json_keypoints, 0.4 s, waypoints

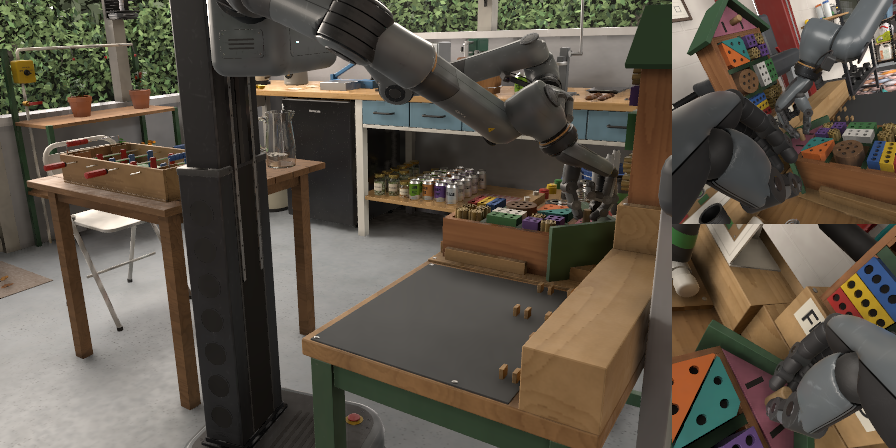R 678 -43 111, 2 1 -100, 94 34 2, 7, tips 16 33 123, 24 56 125, 6 57 125, -13 41 61. L 570 204 211, -7 -53 -85, -52 74 -42, 10, tips 17 -34 123, 25 -60 124, 6 -60 125, -14 -60 121. Base. Camera 702 -1224 441, -38 88 -29, 92 39 -3
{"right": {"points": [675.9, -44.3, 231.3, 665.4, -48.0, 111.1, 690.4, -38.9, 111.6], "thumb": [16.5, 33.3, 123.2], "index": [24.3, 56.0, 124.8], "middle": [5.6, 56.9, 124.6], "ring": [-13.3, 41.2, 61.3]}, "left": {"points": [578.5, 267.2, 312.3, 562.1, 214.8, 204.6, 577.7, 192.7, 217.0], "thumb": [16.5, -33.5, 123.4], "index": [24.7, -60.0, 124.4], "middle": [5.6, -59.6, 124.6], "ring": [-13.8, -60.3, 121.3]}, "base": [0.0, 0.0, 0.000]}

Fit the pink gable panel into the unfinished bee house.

{"right": {"points": [675.8, -44.9, 231.1, 666.4, -47.9, 110.9, 689.6, -39.6, 111.3], "thumb": [16.5, 34.3, 123.2], "index": [24.3, 54.3, 124.7], "middle": [5.6, 56.0, 124.5], "ring": [-13.2, 41.2, 61.2]}, "left": {"points": [578.5, 267.2, 312.4, 562.2, 214.7, 204.7, 577.7, 192.8, 217.1], "thumb": [16.4, -33.6, 123.8], "index": [24.5, -59.6, 125.3], "middle": [5.6, -60.4, 125.0], "ring": [-14.2, -60.2, 121.3]}}
